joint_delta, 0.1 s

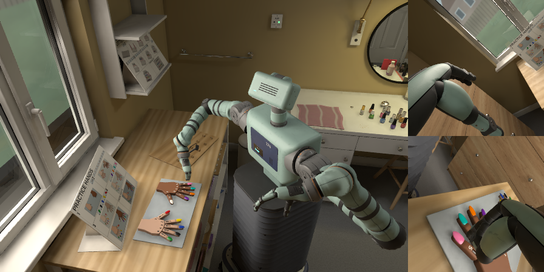R joints 6 74 -21 120 106 -60 -29, 341 -282 837, 0 0 -100, 33 94 0, 0, tips 17 37 67, 15 40 105, 5 37 63. L joints -4 83 61 123 131 -89 37, 356 363 1250, 38 -18 -91, -82 38 -42, 81, tips 13 10 103, 18 -89 104, 3 -90 105. Torso joints 253. Base. Camera 783 802 1930, -37 -73 -58, -88 47 -3

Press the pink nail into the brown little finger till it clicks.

R498504508505505496504500t500500500i500501500m500500500 L500501501499501499500500t500500500i500500500 B500500500
